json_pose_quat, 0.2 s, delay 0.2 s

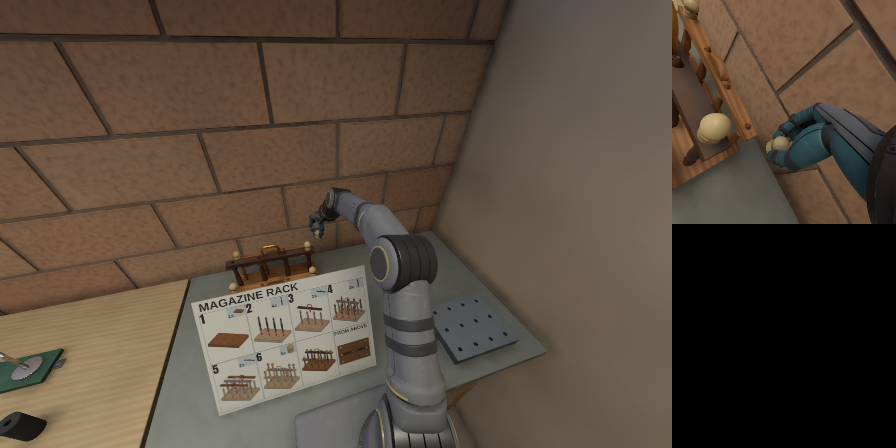R 636 26 198, 0 0 -100, 93 37 0, 14, tips 13 25 104, 20 53 105, 5 52 105. Base. Camera 23 135 719, 76 -22 -61, -28 -96 0
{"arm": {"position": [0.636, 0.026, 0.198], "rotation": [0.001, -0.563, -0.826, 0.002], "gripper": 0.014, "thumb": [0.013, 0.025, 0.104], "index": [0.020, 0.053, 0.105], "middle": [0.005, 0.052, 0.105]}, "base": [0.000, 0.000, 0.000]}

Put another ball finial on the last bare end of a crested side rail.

{"arm": {"position": [0.644, 0.074, 0.186], "rotation": [0.001, -0.607, -0.795, 0.003], "gripper": 0.000, "thumb": [0.013, 0.031, 0.103], "index": [0.019, 0.050, 0.105], "middle": [0.005, 0.049, 0.104]}}
